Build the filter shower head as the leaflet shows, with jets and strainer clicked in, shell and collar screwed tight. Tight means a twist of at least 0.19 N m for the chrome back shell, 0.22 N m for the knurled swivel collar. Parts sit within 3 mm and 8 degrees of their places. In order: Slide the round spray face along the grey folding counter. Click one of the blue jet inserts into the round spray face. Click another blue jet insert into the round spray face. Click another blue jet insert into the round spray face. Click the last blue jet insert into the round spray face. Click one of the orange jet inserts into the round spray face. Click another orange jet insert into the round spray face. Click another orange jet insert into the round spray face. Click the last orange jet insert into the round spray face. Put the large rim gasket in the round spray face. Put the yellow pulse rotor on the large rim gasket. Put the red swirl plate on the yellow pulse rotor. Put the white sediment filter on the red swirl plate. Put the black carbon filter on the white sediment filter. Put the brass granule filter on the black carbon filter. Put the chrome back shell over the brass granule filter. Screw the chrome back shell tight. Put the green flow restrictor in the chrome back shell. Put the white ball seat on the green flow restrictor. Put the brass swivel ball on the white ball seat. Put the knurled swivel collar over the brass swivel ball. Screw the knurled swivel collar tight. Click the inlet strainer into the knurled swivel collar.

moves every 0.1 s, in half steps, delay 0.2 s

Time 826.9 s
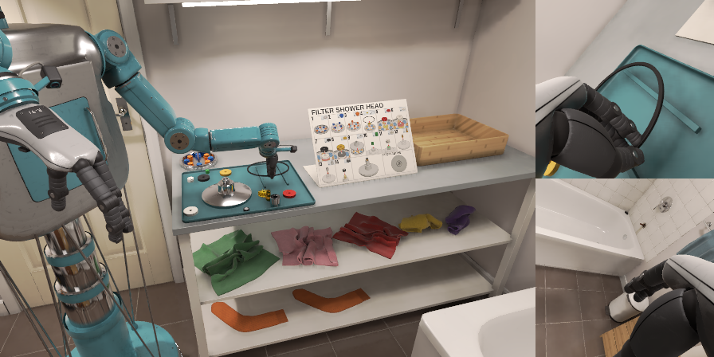C528 R439560344500600500588500452096t515488623i521606624m504606625e366558336 L496652550500600500506500400000t516460624i524446625m506446625e425600513

L390472554499504503500
L388478553499504503500
L388482553501506502500t501482493
L389486555501506502500e394500528
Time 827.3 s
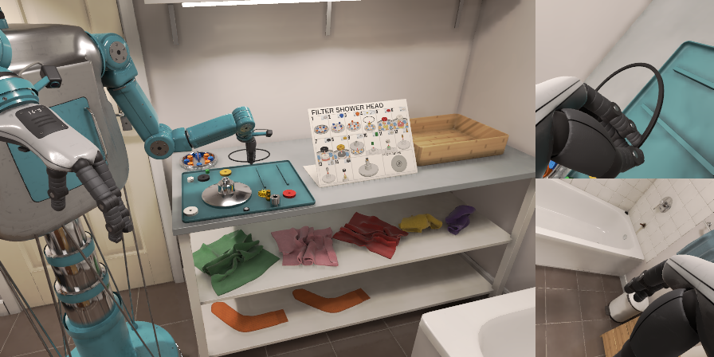C528 R439560344500600500588500452096t515488623i521606624m504606625e366558336 L475642560501600499503499400000t516460624i524446625m506446625e405606520

L389490555500506500500e395492525
L389494555500504500500e397486515
L389498555501504502500e399480508
L389500555501504502500e401474505
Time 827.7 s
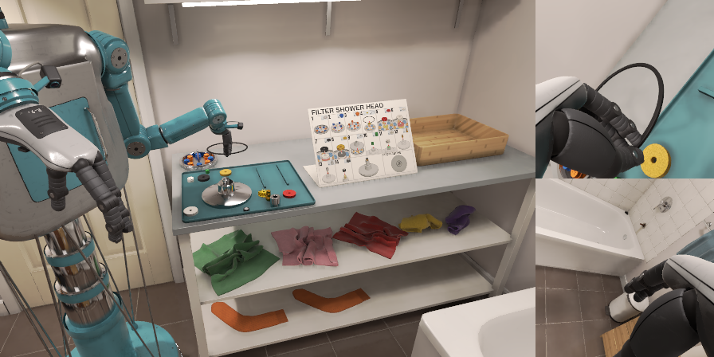C528 R439560345500600500588500452096t515488623i521606624m504606625e366558336 L452639572500600499498499400000t516460624i524446625m506446625e382607526

L390506554500504500500
L397510549e409462503
L419516539500502500500e421458516
L444518527e443462519
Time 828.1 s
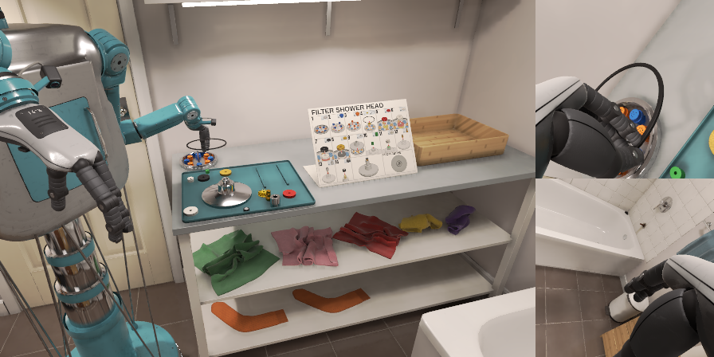C528 R439560345500600500588500452096t515488623i521606624m504606625e366558336 L428639583500600499495499400000t516460624i524446625m506446625e361601526

L471514513t500483493e470478511
hold
hold
hold
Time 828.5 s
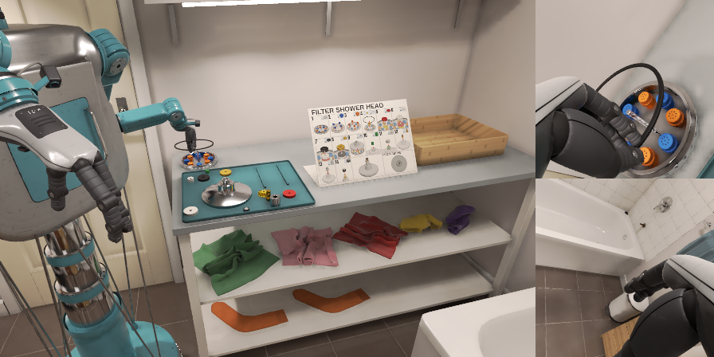C528 R439560345500600500588500452096t515488623i521606624m504606625e366558336 L415642589500600499494499400000t515460624i524446625m506446625e349594529

L514516502493500499500
L524534505488500499500
L520540504490500498500
L507538501
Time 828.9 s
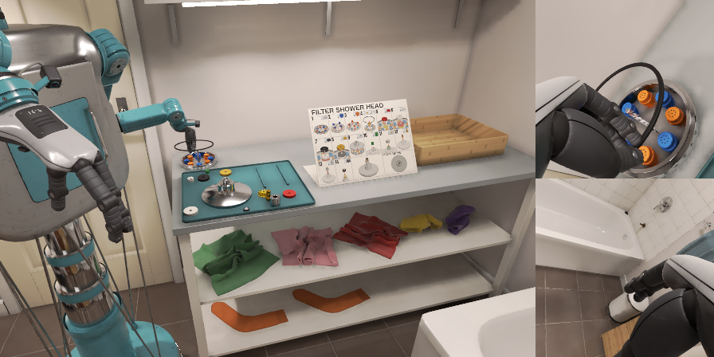C528 R439560344500600500588500452096t515488623i521606624m504606625e366558336 L416644589500600497494497400000t515460624i524446625m506446625e350594530

L500534500
L499532498
L499526498
L499520498
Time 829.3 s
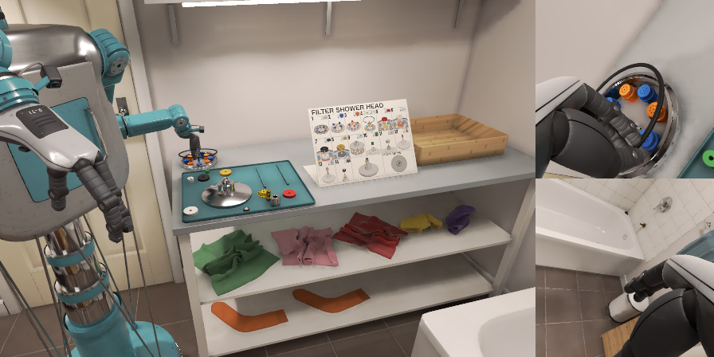C528 R439560344500600500588500452096t515488623i521606624m504606625e366558336 L418652590501600493494493400000t515460624i524446625m506446625e353596530

L500514496
L500510496
L499510494
L499508494
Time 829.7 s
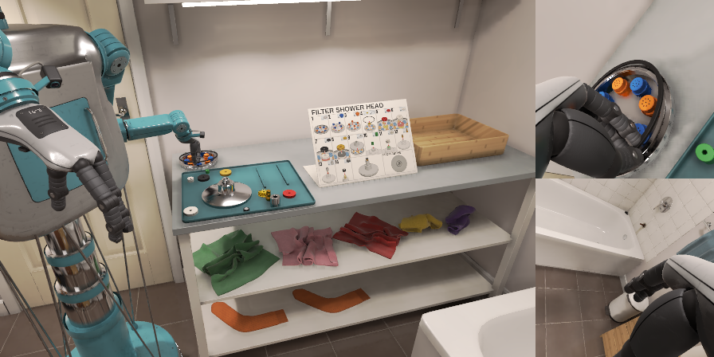C528 R439560345500600500588500452096t515488623i521606624m504606625e366558336 L418656589501600493494493400000t515460624i524446625m506446625e354597529

L500506496
L502504499
hold
hold
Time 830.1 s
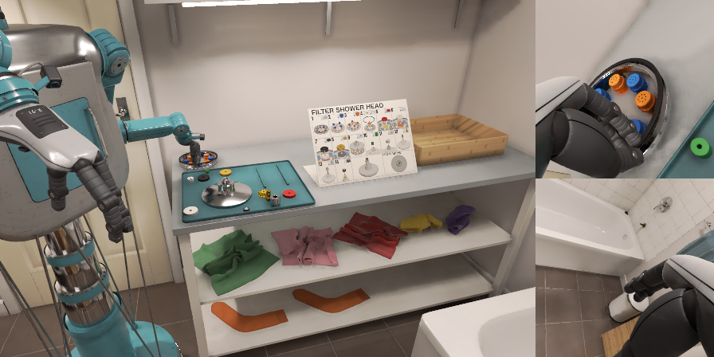C528 R439560345500600500588500452096t515488623i521606624m504606625e366558336 L418658588501600493494493400000t515460624i524446625m506446625e354598528

L500500500
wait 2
Lt500491497i499505498m500505498
Lt500501500i500501500m500501500
Li500499500m500499500
Lt500501500i500498500m500498500
Lt500501500i500497500m500497500
Lt500502500i500497500m500497500
Lt500503500i500497500m500497500
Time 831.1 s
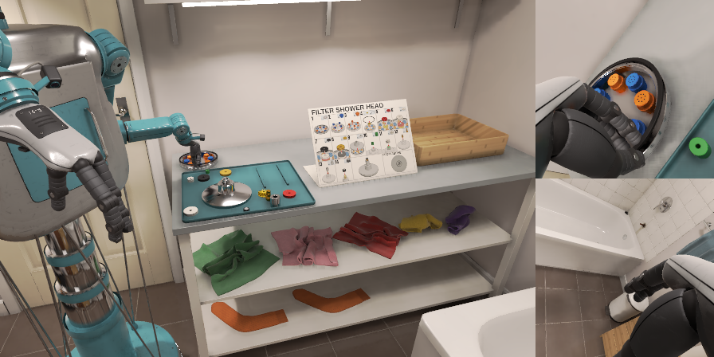C528 R439560345500600500588500452096t515488623i521606624m504606625e366558336 L418658588501600493494493400003t515463624i524445625m506444625e355598528

Li500497500m500497500
Lt500502500
Li500498500
Lt500501500
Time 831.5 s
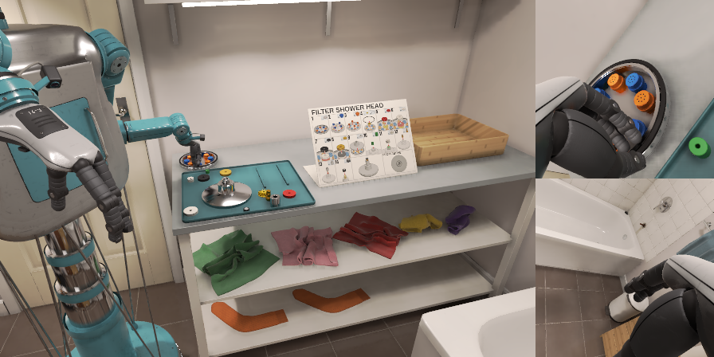C528 R439560345500600500588500452096t515488623i521606624m504606625e366558336 L418658588501600493494493400009t515465624i524441625m506441625e355598528

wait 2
L516482486500504500500t500506500i500495500m501495500
L537464470501508502500t500511500i500489500m501489500
L564464452503516501500t500516500i500484500m500484500e519506507
L585472435502524499500t500516500i500484500m500484500e527508512
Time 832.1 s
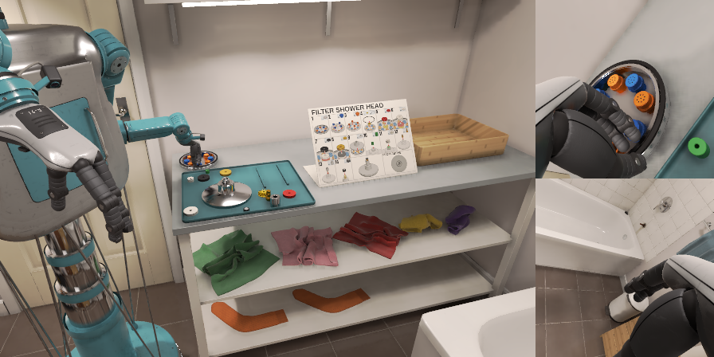C528 R439560345500600500588500452096t515488623i521606624m504606625e366558336 L419657587501600493493493400014t515468624i524438625m506439625e355598528

L598478425502532499500i500490500e531496539
L601484422503538501500e535482568
L599492423503540501500e546488558
L598498421502540499500e558504531
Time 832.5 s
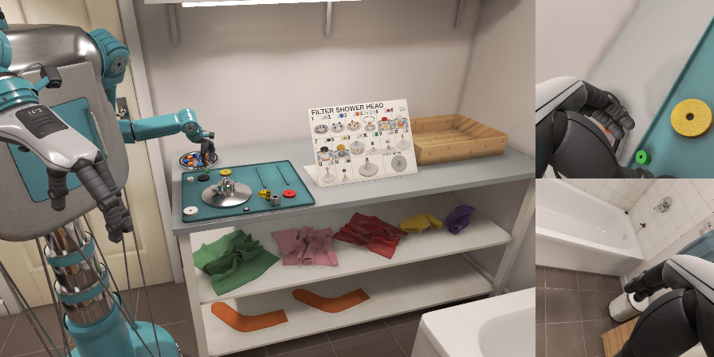C528 R439560344500600500588500452096t515488623i521606624m504606625e366558336 L436650575500600495477495403050t515485624i524421625m506420625e360599532

L600500420502542499500e566512514
L601500422502542499500e569512508
L599502423501540497500e576512503
L599506423501538497500e578510498
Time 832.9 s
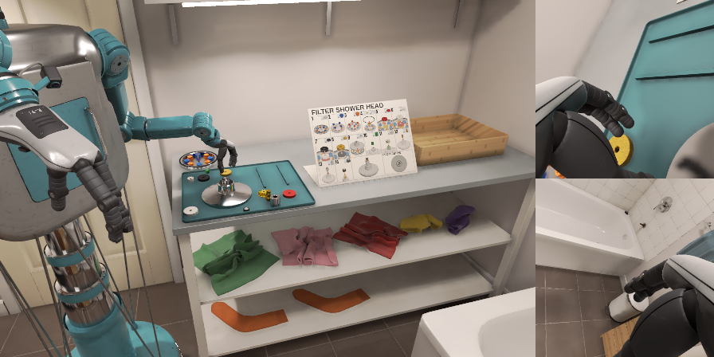C528 R439560344500600500588500452096t515488623i521606624m504606625e366558336 L457649558499600498449497414053t515487624i524420625m507419625e371599540

L597510423501534497500
L592514428501528497500
L573518443501518497500
L551520462499510498500
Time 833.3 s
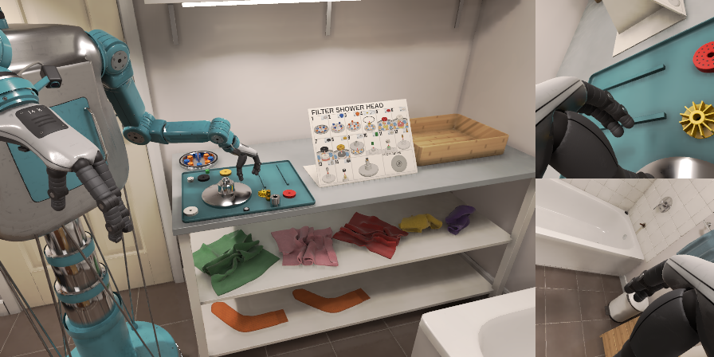C528 R439560345500600500588500452096t515488623i521606624m504606625e366558336 L478651542499600500428499431053t515487624i524420625m507419625e388601539

L524514480500506500500
hold
hold
hold
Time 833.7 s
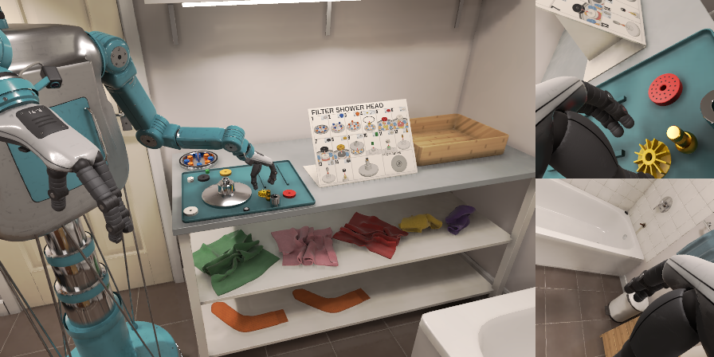C528 R439560344500600500588500452096t515488623i521606624m504606625e366558336 L490654533499600500421500438053t515487624i524420625m507419625e399602534

L500502500
L500504500
L500514500499498498500
L498526501
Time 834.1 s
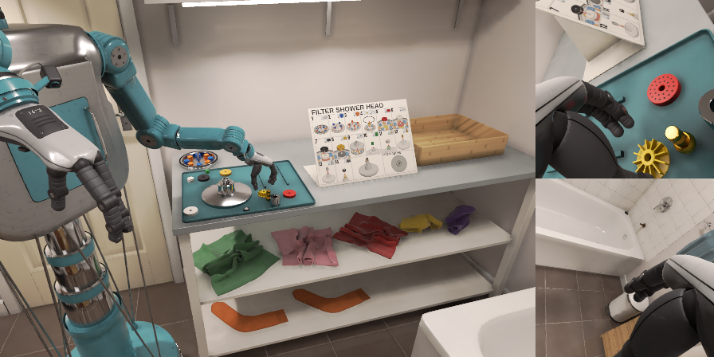C528 R439560344500600500588500452096t515488623i521606624m504606625e366558336 L490655533500600500421500439053t515487624i524420625m507419625e399602534

L498530501
L500528500
L500520500
L500514500
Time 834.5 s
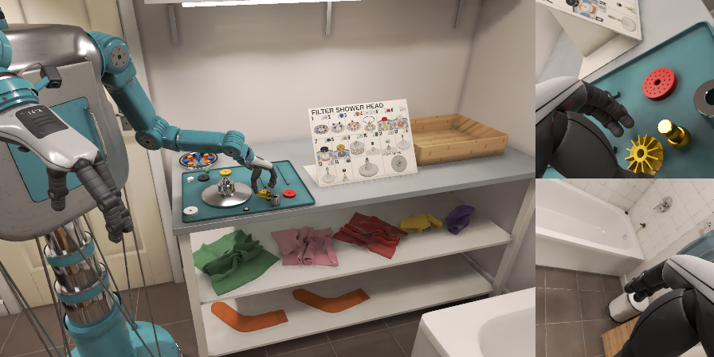C528 R439560344500600500588500452096t515488623i521606624m504606625e366558336 L490659533500600500422500438053t515487624i524420625m507419625e398603533

hold
hold
L500500500
Lt500493500i500505500m500505500
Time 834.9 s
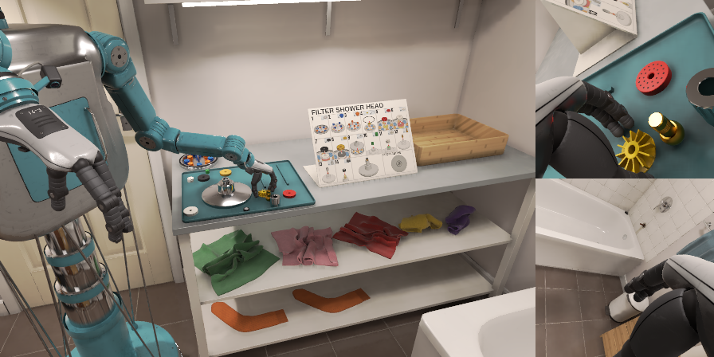C528 R439560344500600500588500452096t515488623i521606624m504606625e366558336 L490662533500600500422500438053t515487624i524420625m507419625e399603532

hold
Li500505500m500505500
Lt500496500i500505500m500505500
Lt500496500i500505500m500505500
Lt500501500i500501500m500505500
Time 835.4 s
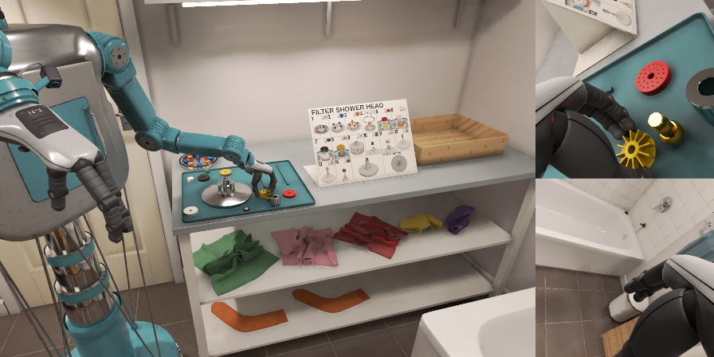C528 R439560344500600500588500452096t515488623i521606624m504606625e366558336 L490662533500600500422500438042t515481624i524424625m507424625e399604532

Lt501497499i500501499m500501499
Lt501490498i499504499m500503498
Lt501483497i499507499m500505498
Lm500507498
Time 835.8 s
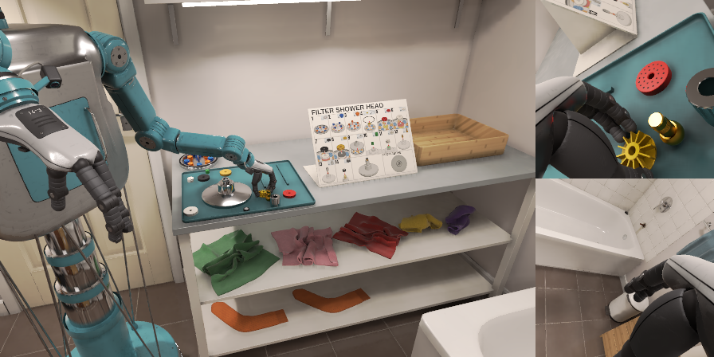C528 R439560344500600500588500452096t515488623i521606624m504606625e366558336 L490662533500600500422500438040t515482624i524427625m507427626e399604532

Lt501485497i499508499
Lm500508498
hold
hold
L490474511
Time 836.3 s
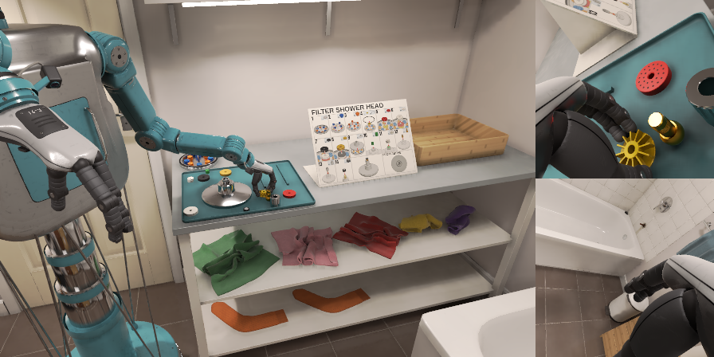C528 R439560344500600500588500452096t515488623i521606624m504606625e366558336 L490662533500600500422500438037t515479624i524427625m507427625e399604532

L477448526
L452438550e450478555
L430444573
L418454585498502501500
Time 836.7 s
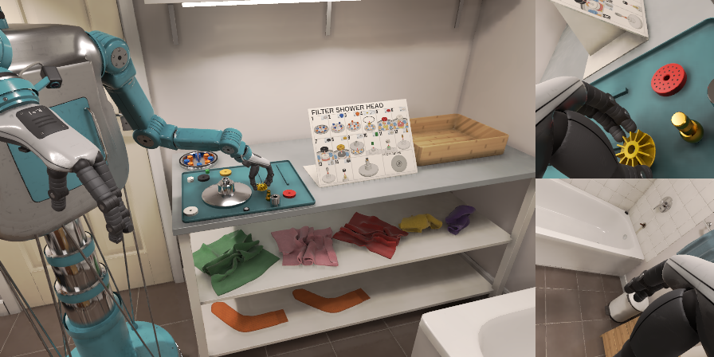C528 R439560344500600500588500452096t515488623i521606624m504606625e366558336 L486655536501600500422501438037t515479624i524427625m507427625e396603535

L414462591
L410470593
L411478595e409442541
L411482595500502500500
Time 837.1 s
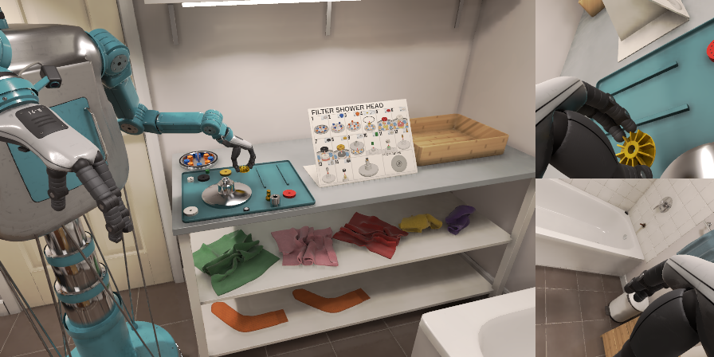C528 R439560345500600500588500452096t515488623i521606624m504606625e366558336 L469646555501600499421500439037t515479624i524427625m507427625e379595548

L409486596
L409490596
L409492596e434464490
L409496596501500502500e444492468
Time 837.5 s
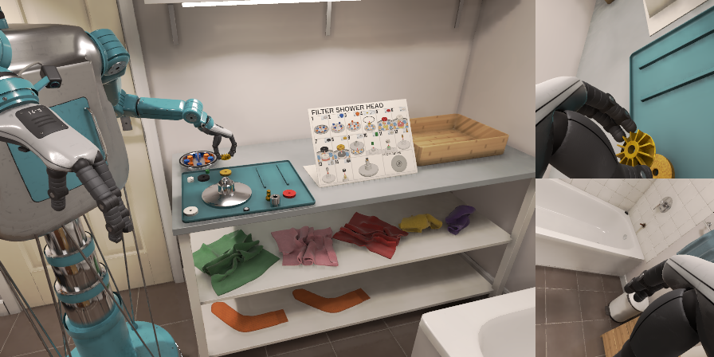C528 R439560345500600500588500452096t515488623i521606624m504606625e366558336 L450642575501600499420500440037t515479624i524427625m507427625e360582555

L407500596501502502500e456502465
L408506594e466480489
L415510589e476470504
L434518572502500499500e490486502
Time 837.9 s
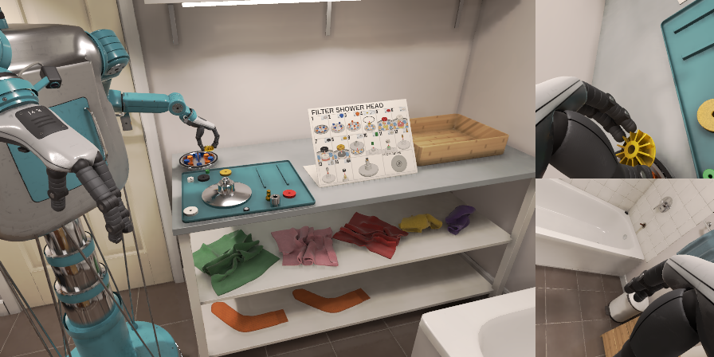C528 R439560344500600500588500452096t515488623i521606624m504606625e366558336 L430641595500600499420500440037t515479624i524427625m507427625e348577551

L452522550e498498501
L476514524e501500502
L493504508
L501500502
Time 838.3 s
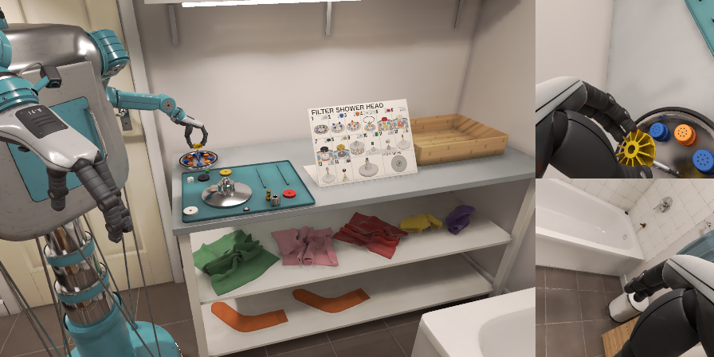C528 R439560345500600500588500452096t515488623i521606624m504606625e366558336 L417645609501600500420500440037t515479624i524427625m507427625e345573552

hold
hold
L503508497
L502516495501502502500
L503518497
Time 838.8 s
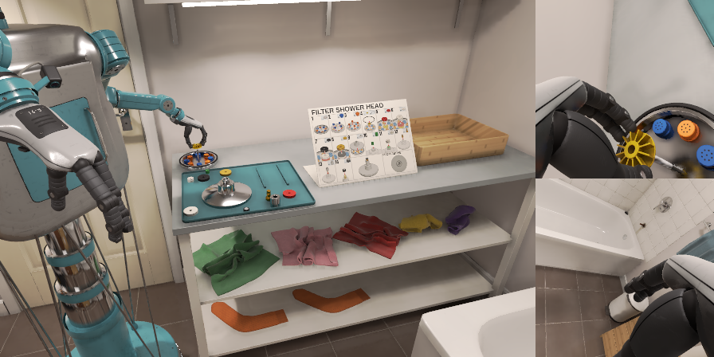C528 R439560345500600500588500452096t515488623i521606624m504606625e366558336 L417645609501600500420500440037t515479624i524427625m507427625e345573552

L501518497
L499526498
L498534501
L501538502
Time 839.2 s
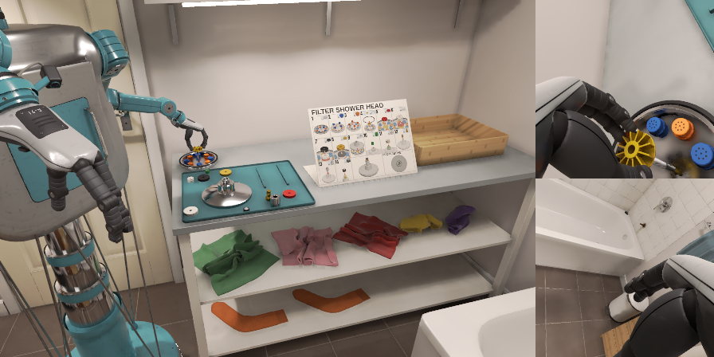C528 R439560345500600500588500452096t515488623i521606624m504606625e366558336 L417649609500600500419500441037t515479624i524427625m507427625e346575552

L500538500
L500536500
L500534500
L500526500
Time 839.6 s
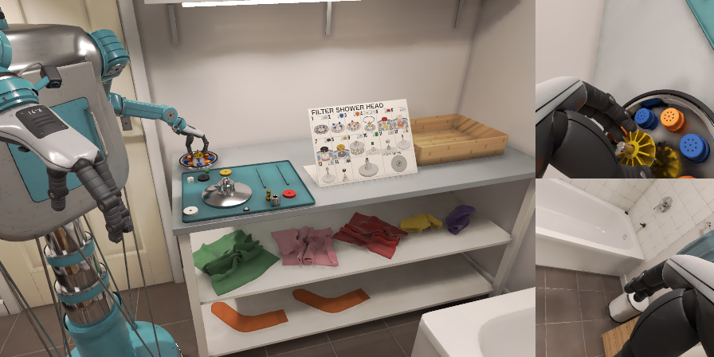C528 R439560345500600500588500452096t515488623i521606624m504606625e366558336 L417656609500600500419500441037t515479624i524427625m507427625e349578552

L500516500
Lt500485497i500508498
hold
hold
